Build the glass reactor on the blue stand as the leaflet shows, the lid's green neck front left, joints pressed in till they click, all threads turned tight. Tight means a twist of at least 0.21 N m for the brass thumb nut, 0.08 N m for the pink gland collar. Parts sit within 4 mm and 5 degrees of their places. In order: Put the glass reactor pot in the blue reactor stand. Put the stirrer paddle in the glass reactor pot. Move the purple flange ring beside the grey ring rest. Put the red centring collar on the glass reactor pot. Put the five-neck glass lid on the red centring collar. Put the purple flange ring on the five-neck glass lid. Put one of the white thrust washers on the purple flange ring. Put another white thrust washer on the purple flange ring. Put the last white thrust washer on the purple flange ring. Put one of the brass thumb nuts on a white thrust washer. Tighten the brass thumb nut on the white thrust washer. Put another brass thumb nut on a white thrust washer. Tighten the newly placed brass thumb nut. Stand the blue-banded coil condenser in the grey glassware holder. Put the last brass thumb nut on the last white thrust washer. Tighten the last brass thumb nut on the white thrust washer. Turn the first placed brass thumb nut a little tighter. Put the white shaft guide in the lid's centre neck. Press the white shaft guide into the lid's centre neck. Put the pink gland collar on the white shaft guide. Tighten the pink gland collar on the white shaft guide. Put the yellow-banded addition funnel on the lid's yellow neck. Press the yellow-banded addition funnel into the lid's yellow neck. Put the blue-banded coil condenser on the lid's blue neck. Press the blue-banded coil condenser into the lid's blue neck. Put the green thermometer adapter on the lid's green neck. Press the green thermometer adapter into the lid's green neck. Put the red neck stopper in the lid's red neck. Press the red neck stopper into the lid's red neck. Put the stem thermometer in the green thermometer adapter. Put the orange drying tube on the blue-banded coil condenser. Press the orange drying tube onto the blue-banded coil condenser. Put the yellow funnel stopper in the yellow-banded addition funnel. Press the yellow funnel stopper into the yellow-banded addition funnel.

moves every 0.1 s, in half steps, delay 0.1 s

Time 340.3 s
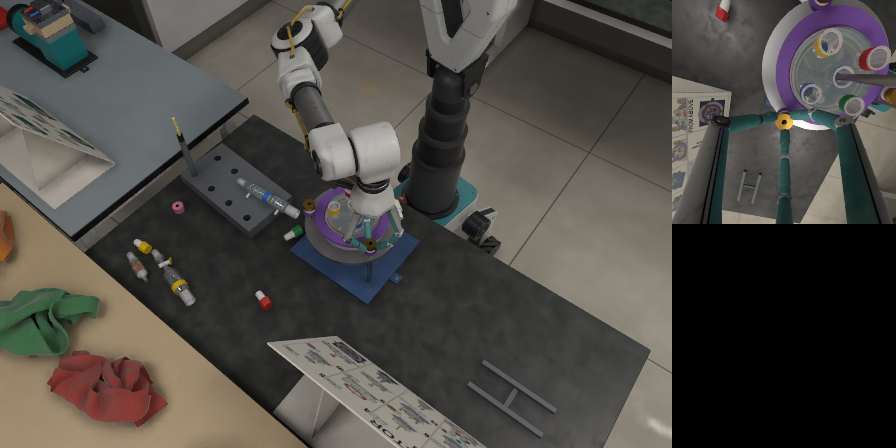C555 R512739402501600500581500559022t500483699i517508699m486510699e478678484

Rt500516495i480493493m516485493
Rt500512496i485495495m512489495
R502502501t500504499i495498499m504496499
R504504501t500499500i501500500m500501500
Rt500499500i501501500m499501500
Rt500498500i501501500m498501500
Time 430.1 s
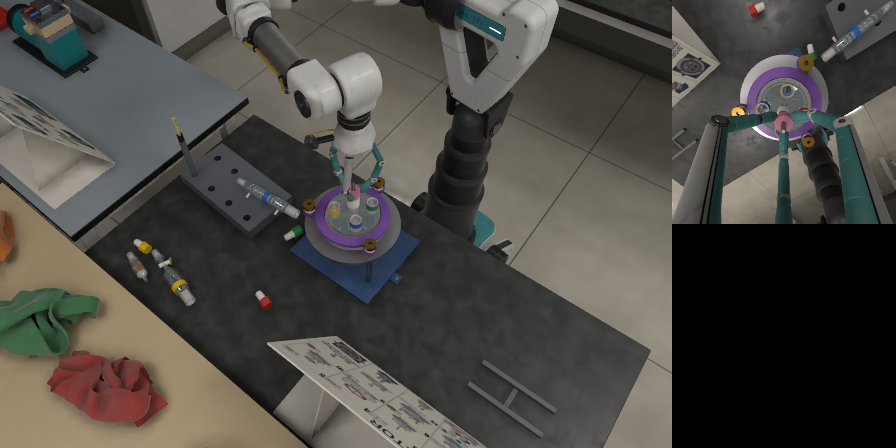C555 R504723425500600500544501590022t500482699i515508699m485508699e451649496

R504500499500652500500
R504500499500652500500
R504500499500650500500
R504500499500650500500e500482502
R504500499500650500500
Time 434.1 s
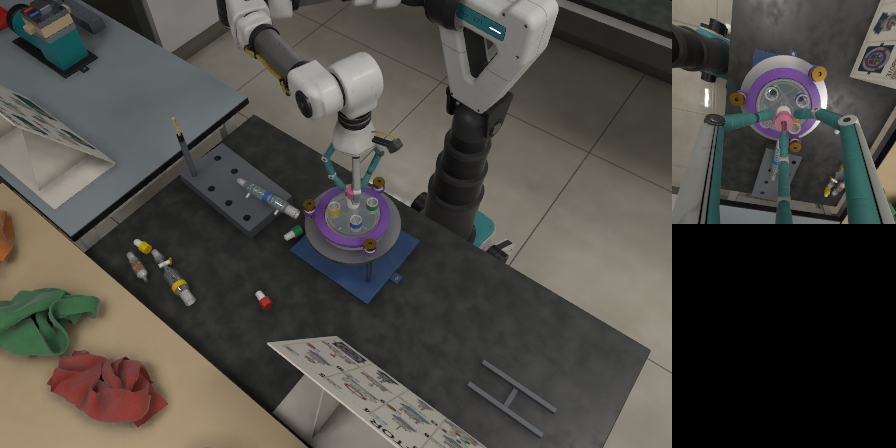C555 R504722425499600499431499428035t500476699i521512700m480512699e451656495

R502500500502346500500
R504500499500350500500e499506504
R504498499500370502500
R504496499500396502500
R504498499500434502500
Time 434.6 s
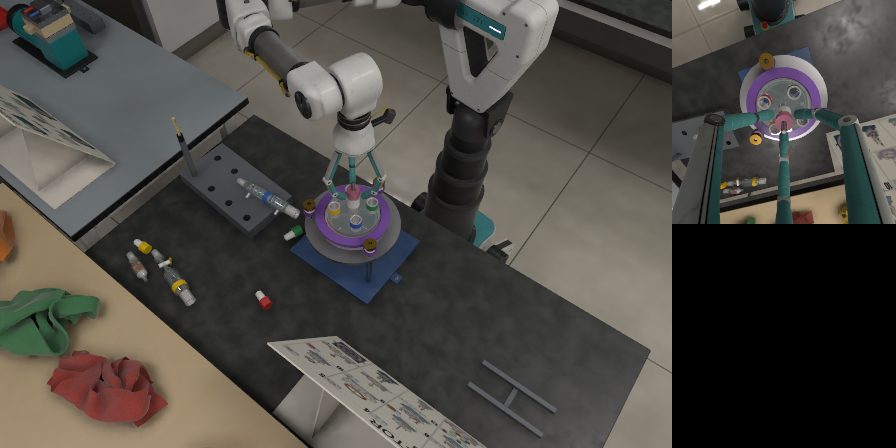C555 R504722425499600500518500402035t500476699i521512700m480512699e451657495

R502498500500464500500
hold
hold
hold
hold
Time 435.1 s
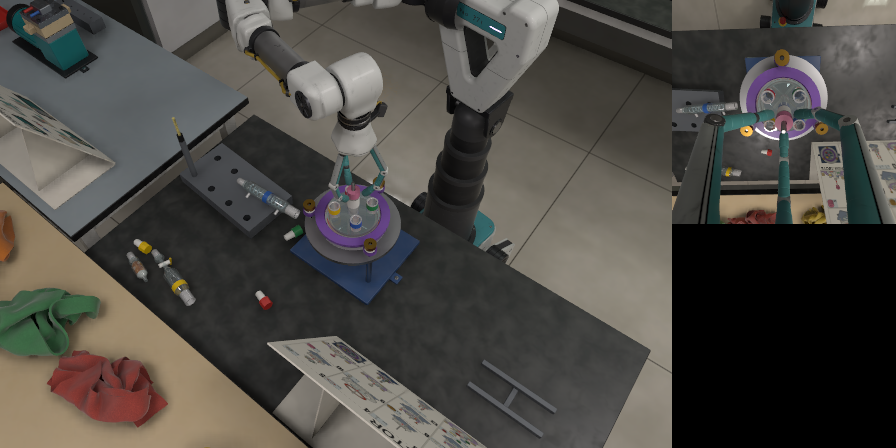C555 R504722425500600500533500406035t500476699i521512700m480512699e451657495

Rt500502500i497499500m502499500
Rt500504500i496498500m504498500
Ri496498500
Rt500504500i496497500m504498500
Rt500504500i496497500m504498500
Rt500499500i499500500m501500500
Rt500506498i491495497m509495497
Rt500513496i482490493m518490493
R504498499500504500500t500519493i475485489m524486489
R504498501500524500500
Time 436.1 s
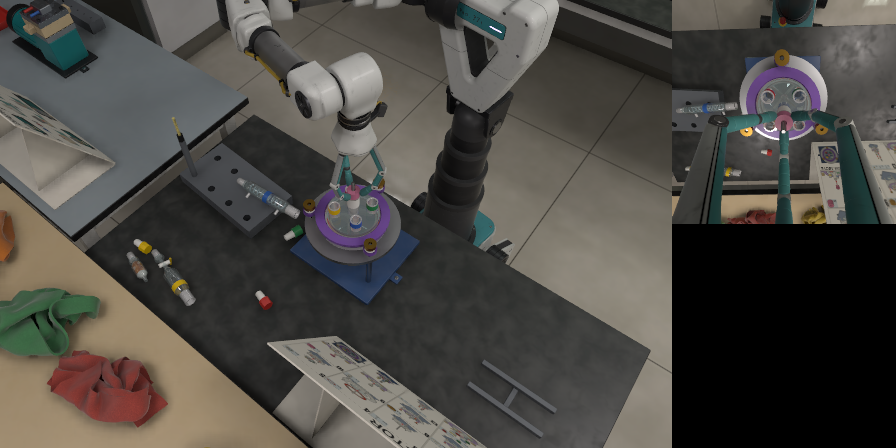C555 R504722425500600500533500406023t500482699i515509699m485509699e451657495

R504500501500550500500t500517494i477486490
R504500501500586500500
R504500501500618500500t500516495m522485490
R504498499500638502500
R504498499500648500500e500490502
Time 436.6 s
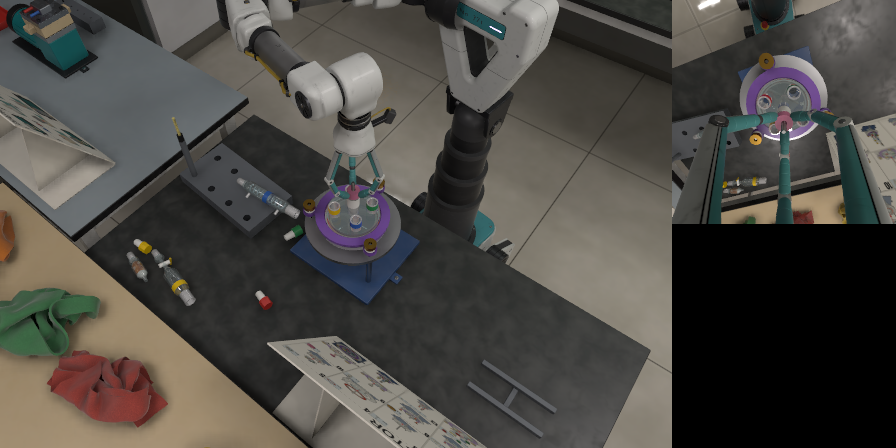C555 R504722425500600500486500401022t500483698i515509699m485510699e451657495

R504498499500652500500
R504498501500654500500
R504500501500654500500
R504500499500654500500
R504498499500654500500e501486504
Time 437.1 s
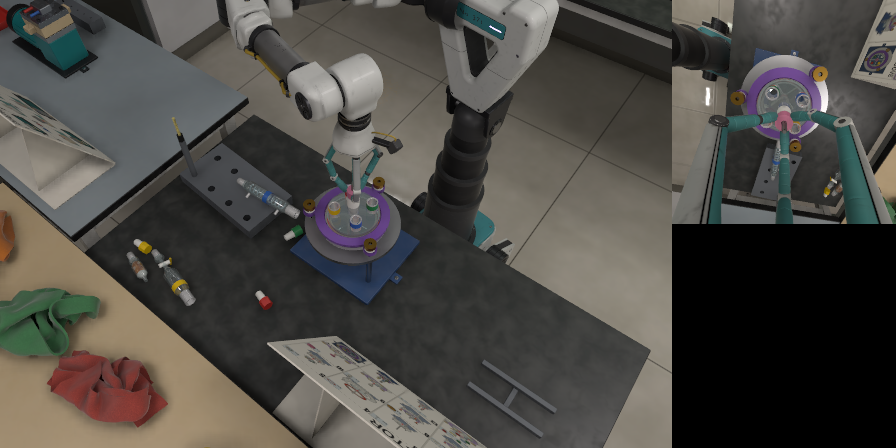C555 R504723425500600501408500461022t500483698i515509699m485510699e451655495

R504498499500654500500
R504498499500654502500
R504500499500654502500
R504498499500654502500
R504498499500654500500
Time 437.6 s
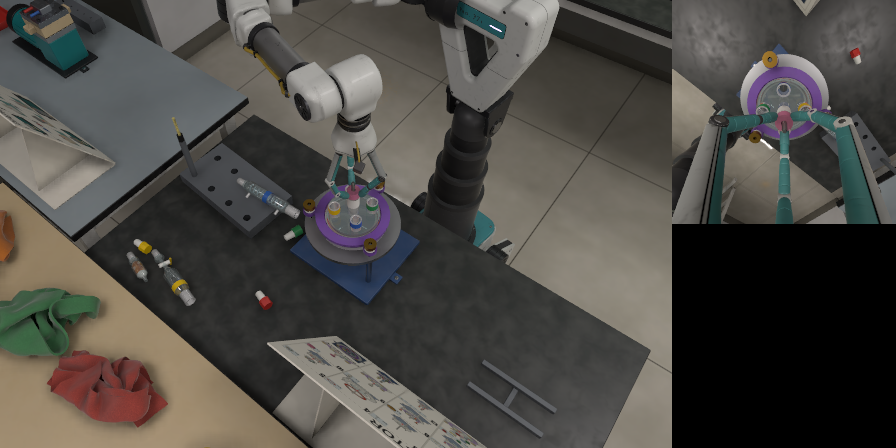C555 R504723425500600501420499560022t500483698i515509699m486509699e451652495

R502498501500654500500i476487490m522484490e497490511
R502498501500654500500
R504498501500654502500
R504498499500654502500
R504500499500654502500e500482508
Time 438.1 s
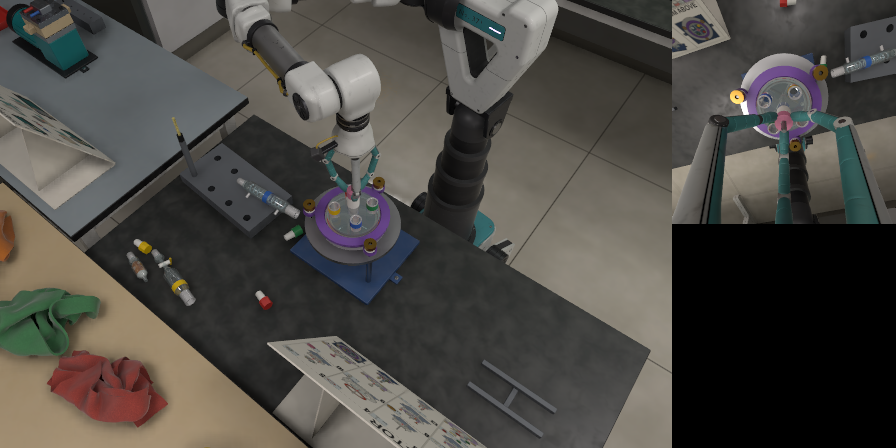C555 R504723425501600501512499599021t500483698i514509699m485509699e451650496

R504500499500654500500
R504498499500654500500
R504500499500654500500
R502498500500654502500
R504498499500654502500e500480508
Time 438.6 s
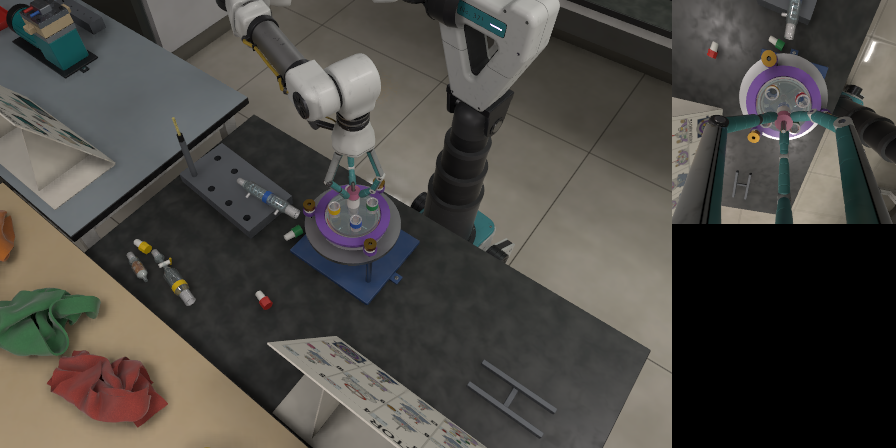C555 R504723425501600500592499540021t500483698i514509699m485509699e452647496

R504498501500654502500
R502498501500650500500
R502498501500632500500
R502498500500606500500
R502498500500568500500
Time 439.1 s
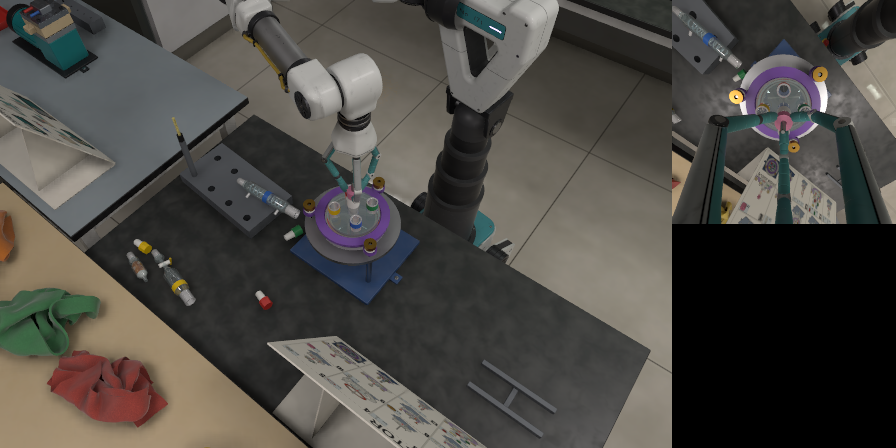C555 R504723425500600500584500445021t500483698i514509699m485509699e452643496

hold
hold
hold
hold
hold
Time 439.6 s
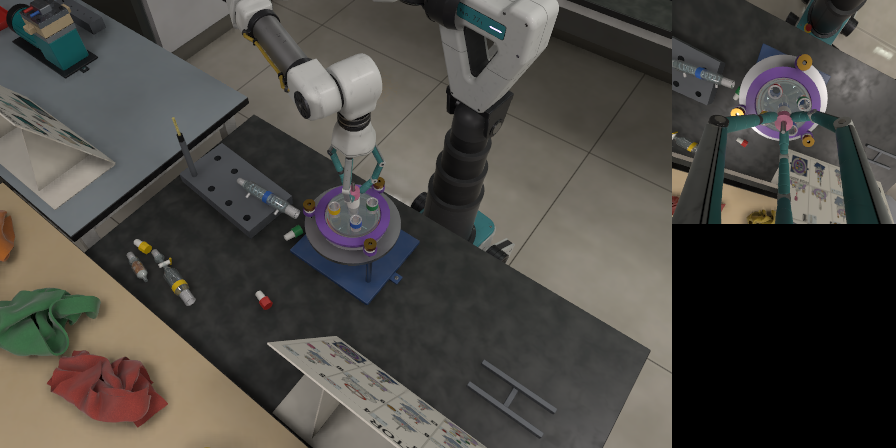C555 R504723425500600500570500428021t500483698i514509699m485509699e452643496

hold
hold
R502500501
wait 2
R502500501500478500500t500508498i488493496m512493496
R502498501500450500500t500499500i500499500m501500500
R502498500500412500500i501500500m499500500
R502500500500382502500t500498500i502500500m499501500e496512501
R502500500500362502500t500498500i502500500m499501500
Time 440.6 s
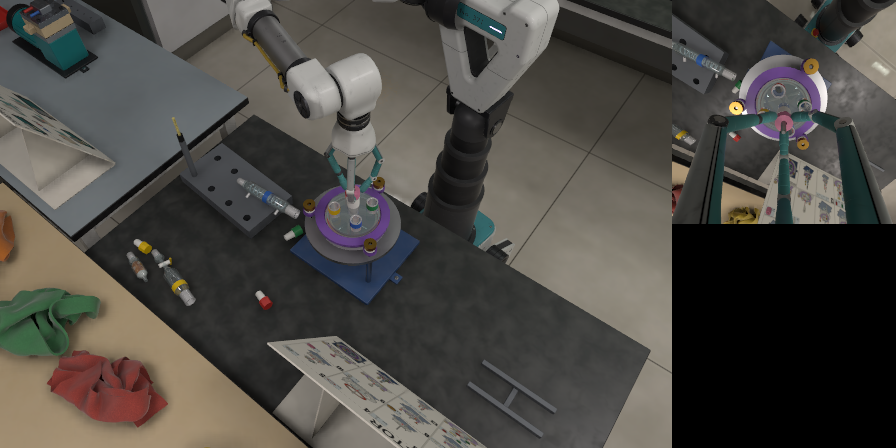C555 R504723425500600500587500451026t500481698i515511700m483510699e452645497

R504498499500352502500t500497500i502500500m499501500
R504498499502348500500t500498500
R504498499502346500500t500500499i502501500m498501500
R502498500500346500500t500500501i503501500m498501500e497516503
R502498500500346500500t500499501
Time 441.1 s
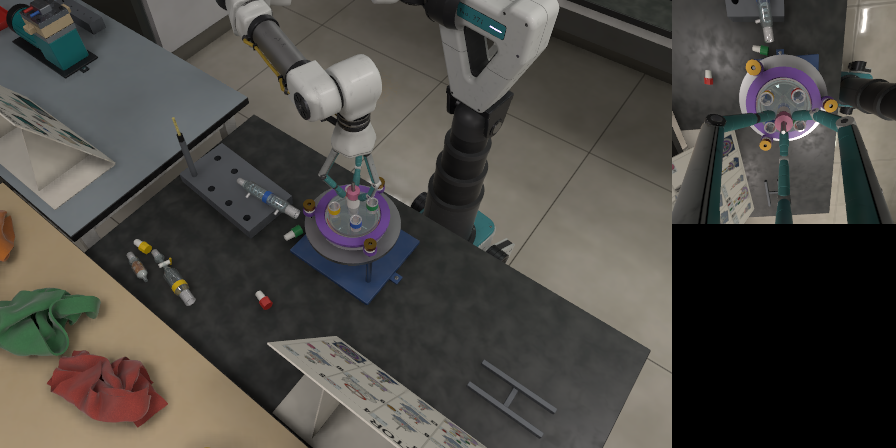C555 R504723425500600501588500548030t500479698i518511700m481511699e452648496

R502498501500348500500t500498501
R504498499500346500500
R504498499500346500500m499500500
R504498499500346500500
R502498501500346500500e497510505
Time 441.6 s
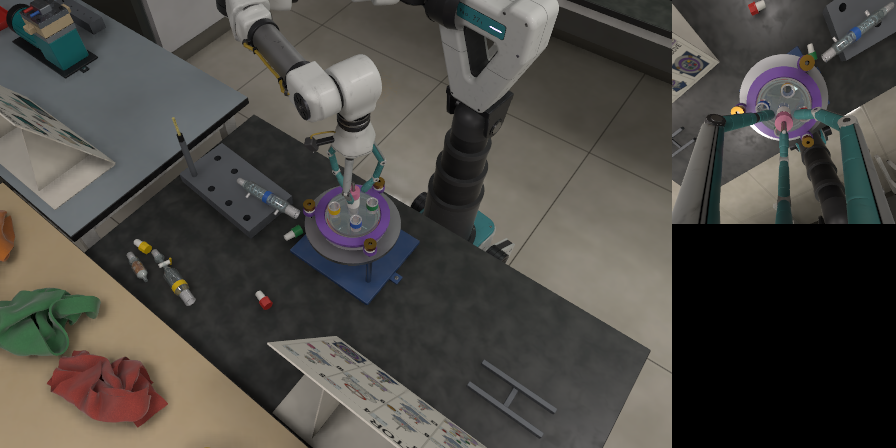C555 R504723425500600500503500600034t500477699i520512700m480512700e451651496

R502498500500348500500
R502498500500348500500
R504498499500346500500
R504498499500346500500
R502498500500346500500
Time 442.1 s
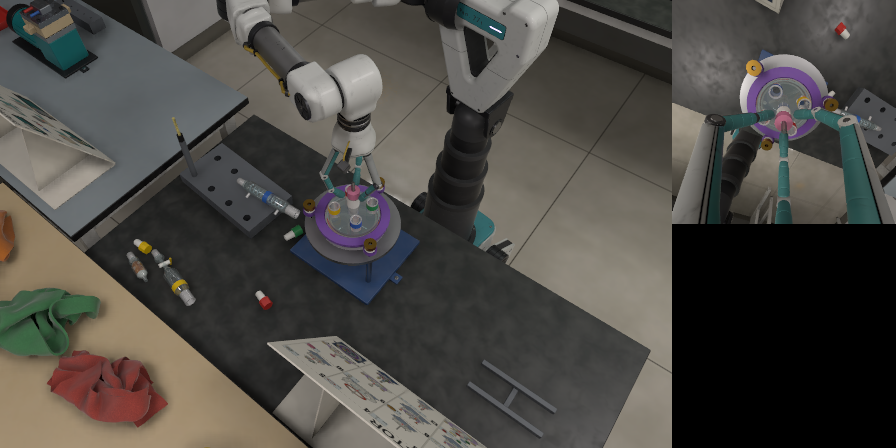C555 R504723425500600500415500553034t500477699i520512700m479512700e451653495

R502498501500346500500e497514505
R502498501500346500500
R504498501502346500500
R504498499502346500500e499506502
R504498499502346500500
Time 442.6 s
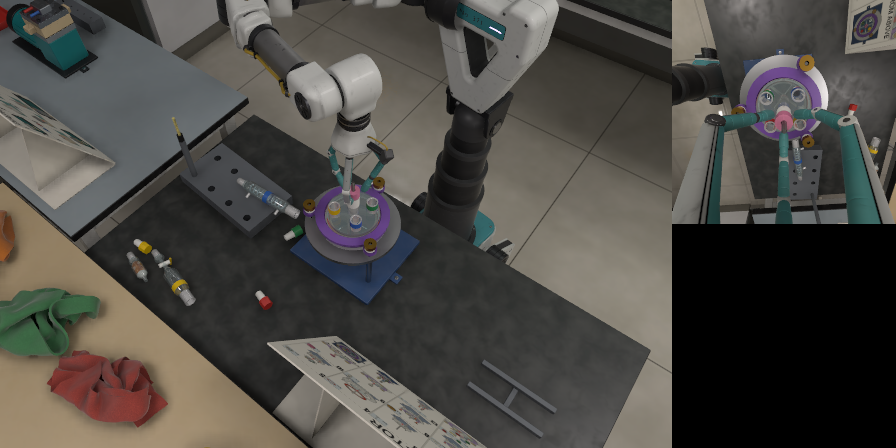C555 R504723425500600500411500454034t500477699i520512700m479512700e451656495

R502498500500348500500
R502498500500348500500
R502498500500350500500
R504498499500370500500
R504498499500396500500
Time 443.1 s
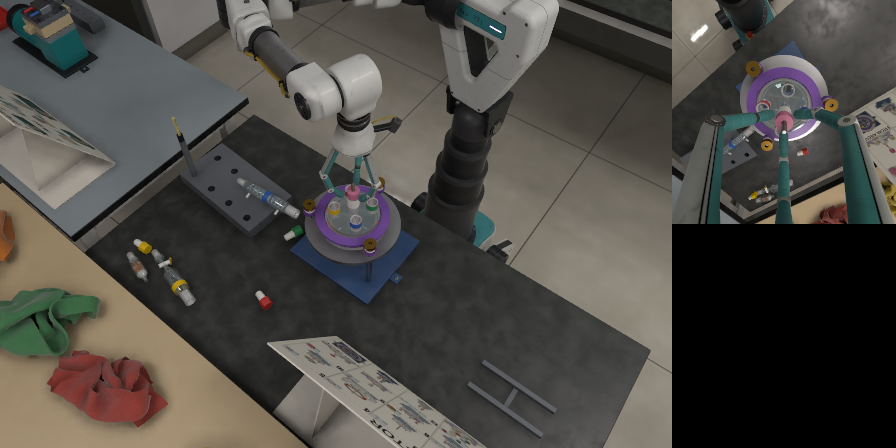C555 R503723425500600500494500400034t500477699i520512700m479512700e451657495

R504498501500432500500
hold
hold
hold
hold
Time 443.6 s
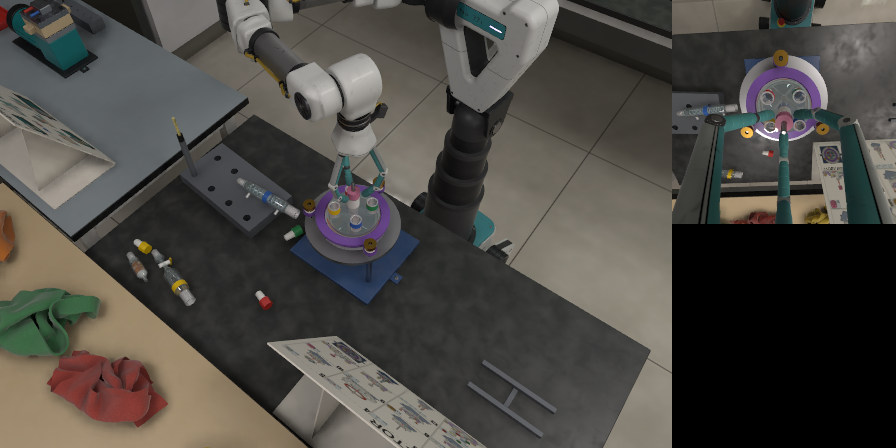C555 R504723425500600500532500405034t500477699i520512700m479512700e451658495

hold
Rt500502501i497498500m503499500
Rt500504501i495497500m505498500
Rt500504500
Rt500506500i495497500m504497500
Rt500506500i500499500m500499500
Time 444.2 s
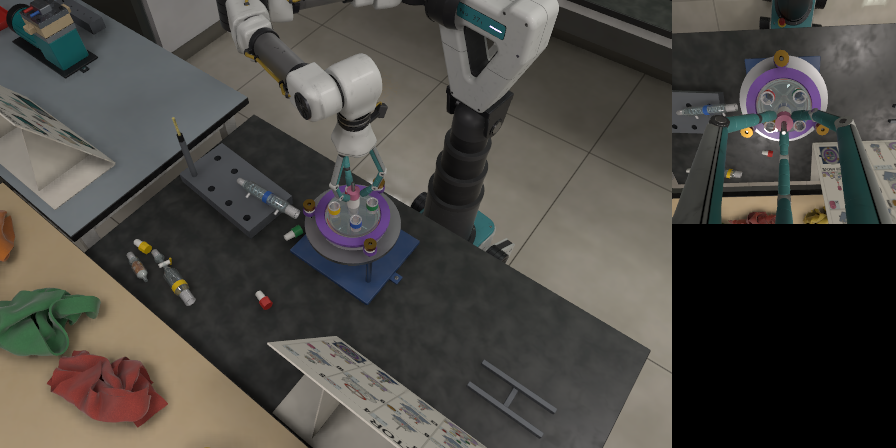C555 R504723425500600500532500405025t500482700i516510700m483510700e451658495

Rt500501500i498499500m501499500
Rt500507497i489494496m511494496
Rt500514494i480488492m520489492
R502500500500504500500t500520492i474485488m526486489
R504498499500524500500t500519493
R503498497500550500500t500518494m524486490e500492502
R503498497500586500500t500517494
R503498497500616500500i474487489
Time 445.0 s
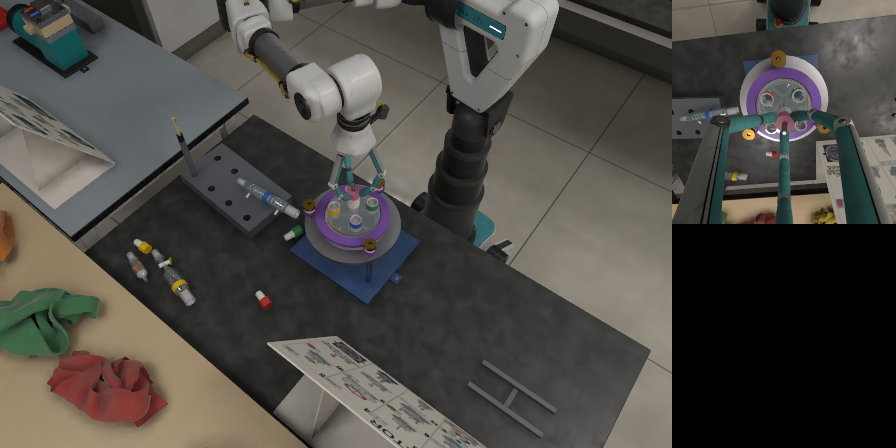C555 R504723425500600500517500401021t500484699i515508699m485509699e451657495

R503498497500638500500
R503498497500648502500
R501498498500652502500e499488504
R501498498500654502500
R502498500500654500500
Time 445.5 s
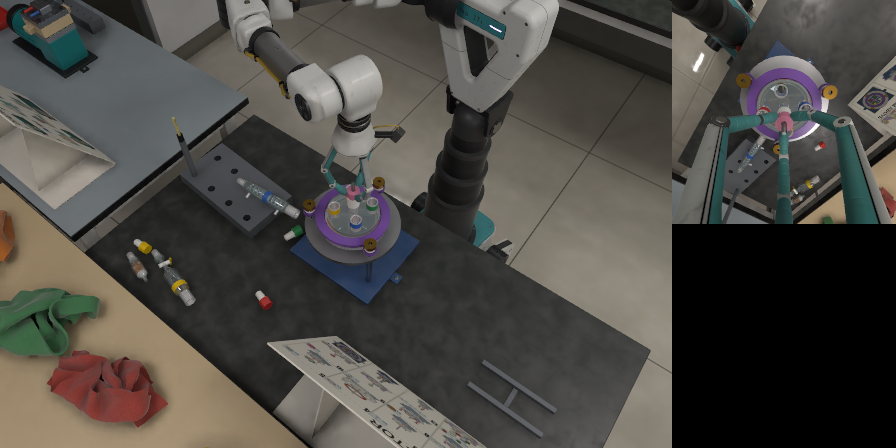C555 R504723425500600501431500428021t500484699i515509699m485508699e451655495

R502498500500654500500
R502498500500654500500
R502498500500654502500e499490504
R502498500500654502500m525488490
R502498500500654502500
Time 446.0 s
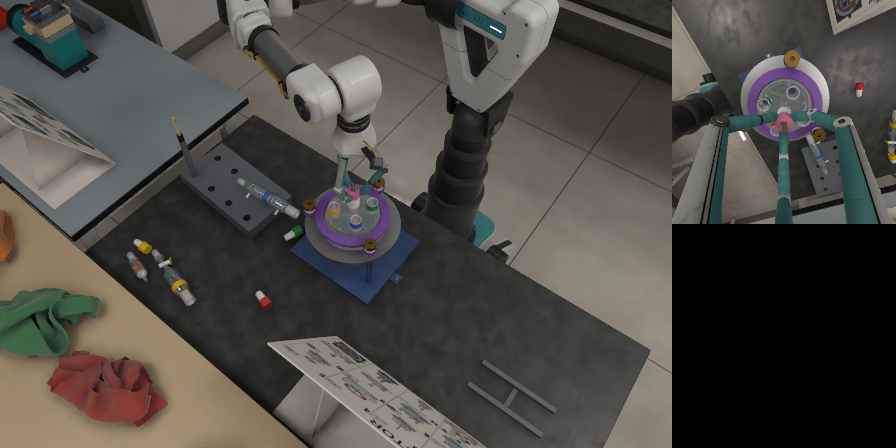C555 R504723425500600501403500523021t500484699i515509699m484509699e451654495

R502498500500654502500
R502498501500654502500e499488506
R502498501500654502500
R502498501500654500500
R502498501500654500500e499484511
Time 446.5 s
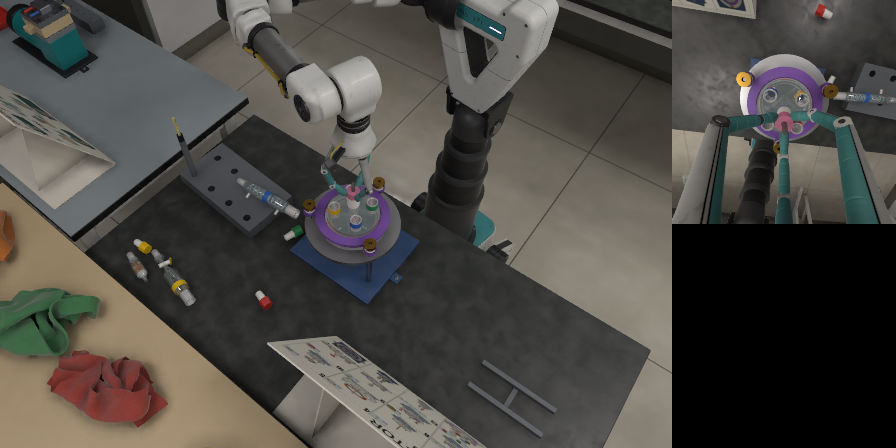C555 R504723424500600501471499596021t500484698i515509699m485509699e451652495

R502498501500652500500
R504498501500652502500
R504498501500654502500
R504496501500654502500
R504496501500654502500
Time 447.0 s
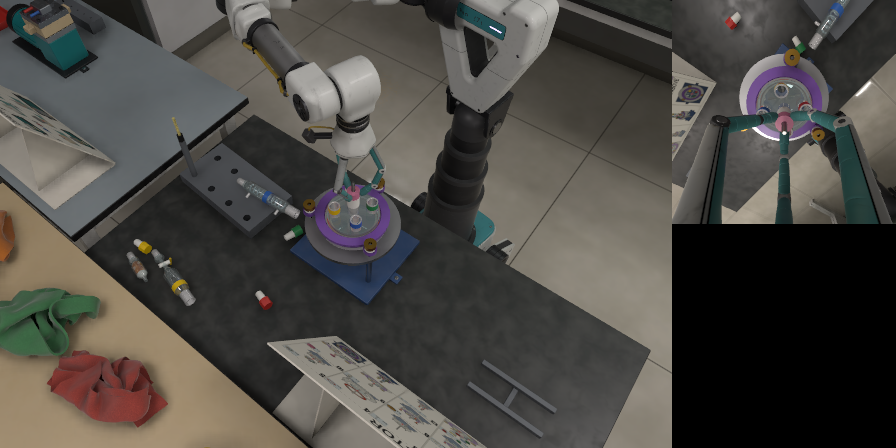C555 R504723425500600500568500573021t500484698i515508699m485509699e452648496

R504498499500654500500
R504498499500654500500e501478504
R504498499500654500500i474488489
R504498499500650500500
R504498499500630500500
